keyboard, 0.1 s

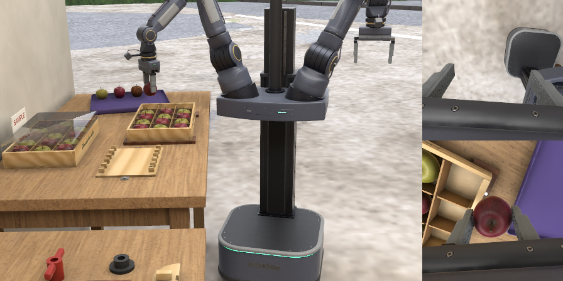R -268 464 2161, 0 100 0, -51 -1 86, 54. L 585 327 1922, 0 100 0, -97 0 26, 110. Base. Camera 578, -1 31 95, 100 3 0

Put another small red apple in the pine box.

R> f2 s14 q4 x6
